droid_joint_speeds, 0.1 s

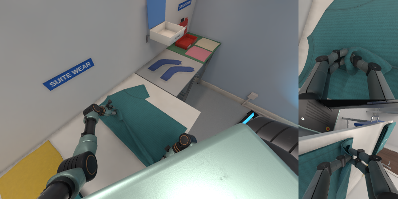R joints -36 9 108 54 -82 -126, 176 -111 841, -12 71 -69, -43 59 68, 0, tips 0 -2 141, 12 10 146, -12 4 144. L joints 28 -9 48 20 -51 22, 641 51 846, 41 -41 -81, -84 -51 -17, 0, tips 0 8 144, 12 -9 145, -12 -8 145. Torso joints 853. Base. Head -22 54. Camera 120 -29 1605, 54 -22 -81, -38 -92 0

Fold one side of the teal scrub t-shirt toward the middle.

[-0.05, -0.01, 0.07, -0.01, -0.01, 0.02, 1.00, 0.000, 0.000, 0.000, 0.000, 0.000, 0.000, 0.000, 0.000, 0.000, -0.08, 0.01, 0.34, -0.11, -0.33, 0.14, 1.00, 0.000, 0.000, 0.000, 0.000, 0.000, 0.000, 0.000, 0.000, 0.000, 0.000, 0.000, 0.000, 0.00, 0.00, 0.00]
